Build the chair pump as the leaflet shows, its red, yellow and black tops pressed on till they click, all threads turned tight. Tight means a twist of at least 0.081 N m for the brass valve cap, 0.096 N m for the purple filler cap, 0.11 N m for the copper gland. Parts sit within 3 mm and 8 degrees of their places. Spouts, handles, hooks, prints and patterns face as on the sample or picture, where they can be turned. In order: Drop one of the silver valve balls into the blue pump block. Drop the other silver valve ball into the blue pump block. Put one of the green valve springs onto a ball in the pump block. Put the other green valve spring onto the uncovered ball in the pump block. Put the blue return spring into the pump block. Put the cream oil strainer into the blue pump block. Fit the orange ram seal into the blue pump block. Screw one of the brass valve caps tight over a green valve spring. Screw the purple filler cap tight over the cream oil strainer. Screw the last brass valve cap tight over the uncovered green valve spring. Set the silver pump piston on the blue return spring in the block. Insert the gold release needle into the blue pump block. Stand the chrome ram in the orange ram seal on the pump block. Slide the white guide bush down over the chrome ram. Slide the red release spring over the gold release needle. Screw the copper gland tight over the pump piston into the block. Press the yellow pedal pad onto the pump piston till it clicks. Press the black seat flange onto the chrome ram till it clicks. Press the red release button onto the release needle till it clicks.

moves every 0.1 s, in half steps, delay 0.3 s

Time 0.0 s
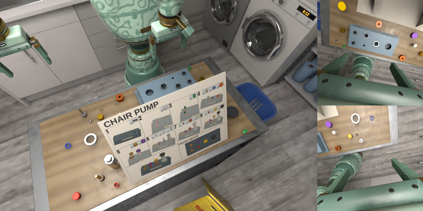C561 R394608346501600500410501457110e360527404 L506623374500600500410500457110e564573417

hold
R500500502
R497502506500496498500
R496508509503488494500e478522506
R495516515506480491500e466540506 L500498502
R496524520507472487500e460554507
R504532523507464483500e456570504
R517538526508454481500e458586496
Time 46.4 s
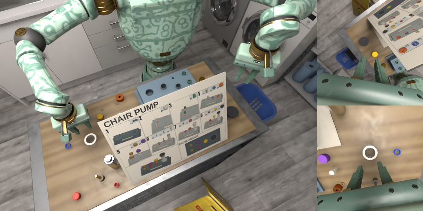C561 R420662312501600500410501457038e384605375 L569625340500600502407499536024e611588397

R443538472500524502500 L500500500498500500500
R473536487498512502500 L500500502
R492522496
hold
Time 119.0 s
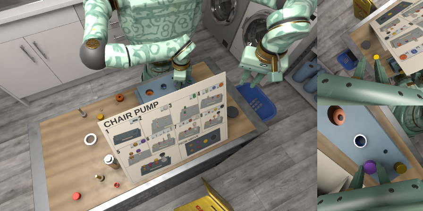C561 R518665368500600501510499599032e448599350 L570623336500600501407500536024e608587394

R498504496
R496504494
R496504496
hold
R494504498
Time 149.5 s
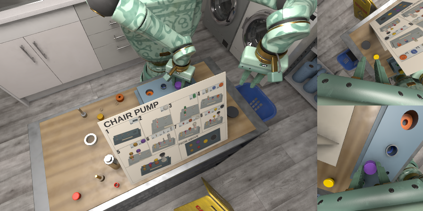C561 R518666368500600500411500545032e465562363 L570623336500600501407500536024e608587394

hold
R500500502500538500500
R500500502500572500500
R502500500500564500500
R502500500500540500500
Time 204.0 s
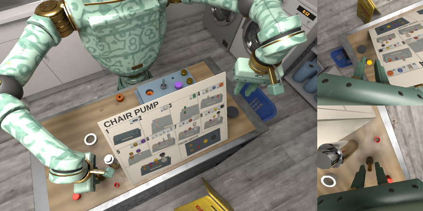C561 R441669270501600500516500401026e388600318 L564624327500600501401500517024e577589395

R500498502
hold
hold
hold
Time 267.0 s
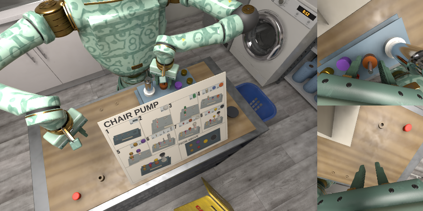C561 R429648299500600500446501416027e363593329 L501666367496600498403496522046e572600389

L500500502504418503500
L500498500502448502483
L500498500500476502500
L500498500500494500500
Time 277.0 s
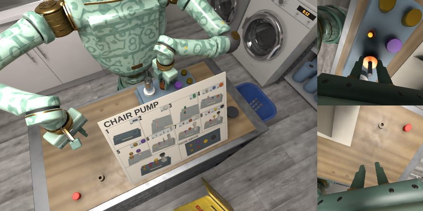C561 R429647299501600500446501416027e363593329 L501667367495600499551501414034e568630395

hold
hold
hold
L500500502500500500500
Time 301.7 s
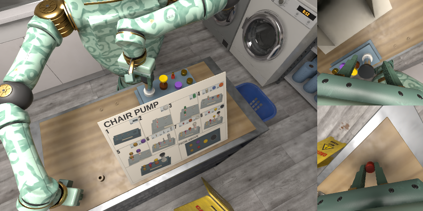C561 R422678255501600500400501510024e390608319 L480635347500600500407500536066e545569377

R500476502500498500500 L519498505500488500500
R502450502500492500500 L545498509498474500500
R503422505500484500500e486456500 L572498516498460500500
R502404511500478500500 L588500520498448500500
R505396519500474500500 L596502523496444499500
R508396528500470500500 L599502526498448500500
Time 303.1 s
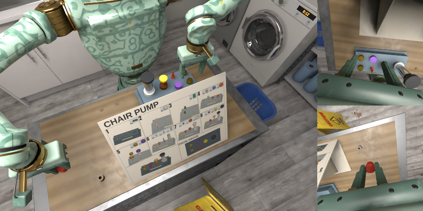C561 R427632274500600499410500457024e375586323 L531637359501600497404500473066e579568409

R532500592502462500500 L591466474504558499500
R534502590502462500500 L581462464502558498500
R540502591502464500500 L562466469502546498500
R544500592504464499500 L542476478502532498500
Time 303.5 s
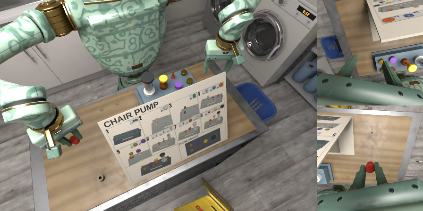C561 R433629295500600499425499433024e369584327 L553633358500600499400500506066e587575422

R552500591504462499500 L522486487500518498500
R561502591502462500500
R568502584500464500500
R577500579502466498500
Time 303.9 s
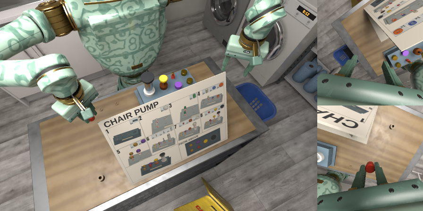C561 R442630314500600500447500415024e370583326 L565627352500600501406499535066e587577421

R581502574502468498500
R584502570502470498500
R586500572500474498500
R584500572500480498500
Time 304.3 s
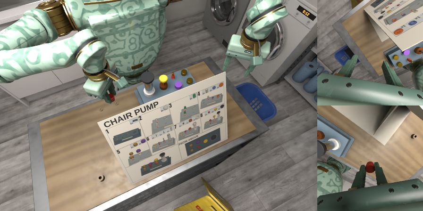C561 R457630332500600500472500404024e384580322 L565627352500600501407500536066e587577420

R586500572502488498500
R584500572
R583502574e608492523
R581502574e601496528
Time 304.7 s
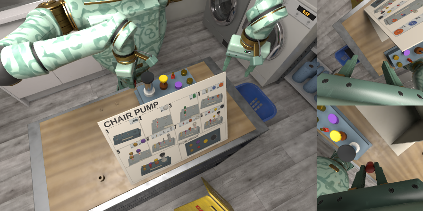C561 R475630347499600500489500401024e406576320 L565627352501600501407500536066e587577420

R581506574500500498500e600498536
R579514573e597504542
R578532571e594520543
R569550562
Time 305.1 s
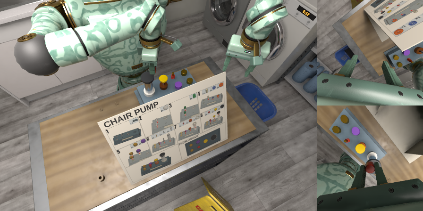C561 R493631363499600500490500400024e429574325 L565627352501600501407500536066e587576420

R553570549
R537582532
R520572517
R507552507
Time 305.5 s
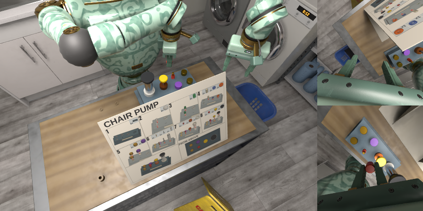C561 R509639377499600500490500400024e449577334 L565627352500600501407500536066e587577420

R502526502
R500508502
hold
hold
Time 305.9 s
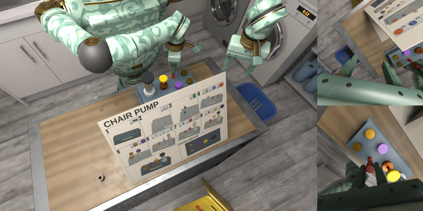C561 R512653380500600501490501400024e456587337 L565627352500600501407500536066e587577420

hold
R499502504
R497506506
R497508504
R500508502
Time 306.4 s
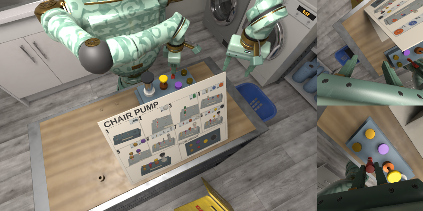C561 R513654381500600501490501400024e456588337 L565627352500600501407500536066e587577420

R500508502
R498508500
R498510500
R500510498
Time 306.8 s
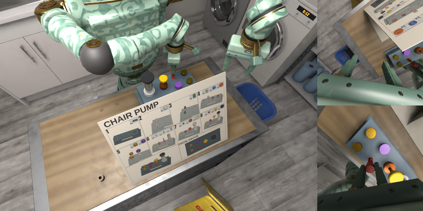C561 R512656381500600501490501400024e456589337 L565627352500600501407500536066e587577420

R500508498
R500508498
R500508500
R500508500
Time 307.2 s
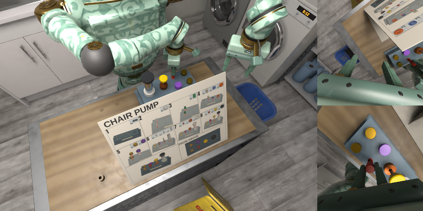C561 R512658381500600501490501401024e456590337 L565627352500600501407500536066e587577420

R500512500
R500514500
R500500500
hold
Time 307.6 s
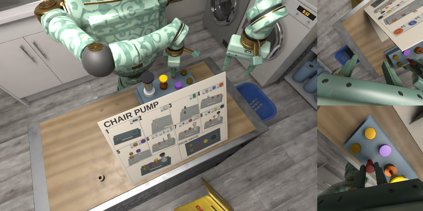C561 R513659381500600501490501401024e456591336 L565626352501600501407500536066e587577420

hold
hold
hold
hold
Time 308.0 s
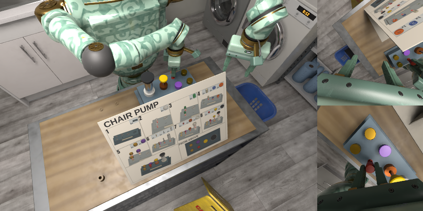C561 R513659381500600501490501401024e456591337 L566627352500600501407500536066e587577420

hold
R498496502
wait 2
R498502500
hold
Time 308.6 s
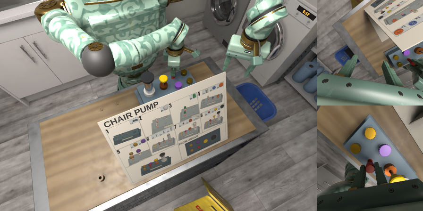C561 R512659381500600501490501400024e456591337 L565627352500600501407500536066e587577420

R500500502
hold
hold
R500500500500500500512
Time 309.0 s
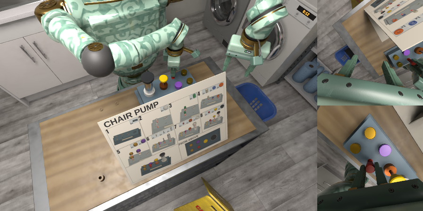C561 R512659381500600501490501400024e456591336 L565627352500600501407500536066e587577420

hold
hold
hold
hold
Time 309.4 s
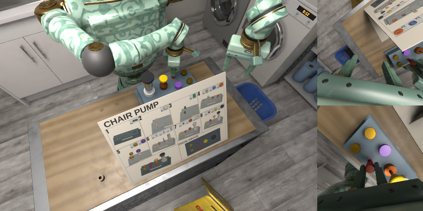C561 R512659381500600501490500401035e456591337 L565627352500600501407500536066e587577420

hold
R498488502
R498476502
R498466500
R496460497
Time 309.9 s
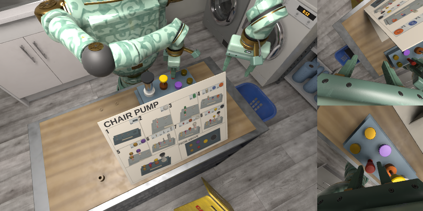C561 R512659381500600501490501400036e456591337 L565627352500600501407500536066e587577420

R483448489
R469436479
R452436468
R440440460
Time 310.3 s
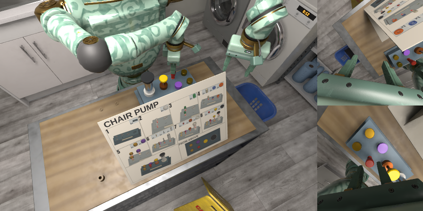C561 R512651380500600500490500400036e455586336 L565627352500600501407500536066e587577420

R436444455e428466468
R440450460e431476473
R452460470
R469474479
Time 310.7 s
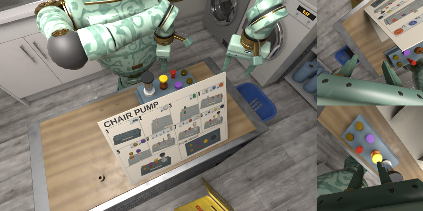C561 R501637372501600500490500400036e444576331 L565627352500600501407500536066e587577420

R485486490
hold
hold
R498500500
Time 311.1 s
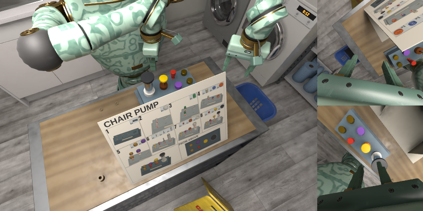C561 R492630366500600500490500400036e431571327 L565627352500600501407500536066e587577420

hold
hold
hold
hold
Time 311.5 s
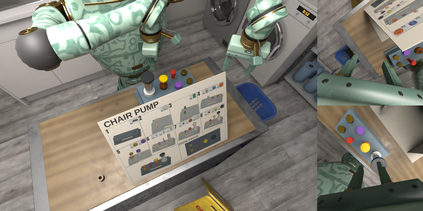C561 R492629366500600500490500400036e431571326 L565627352500600501407500536066e587577420

hold
hold
hold
hold
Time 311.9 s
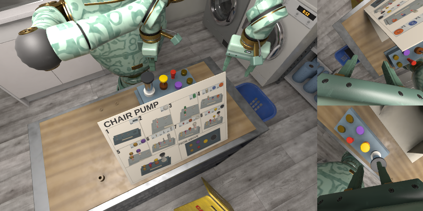C561 R491629366500600500490500400036e431571326 L565627352500600501407500536066e587577420

hold
hold
hold
hold
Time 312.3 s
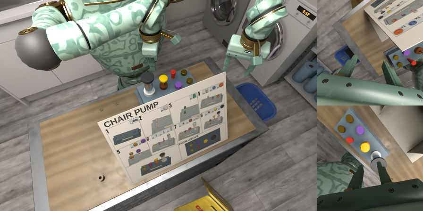C561 R491629366500600500490500400036e431571326 L565627352500600501407500536066e587577420

done
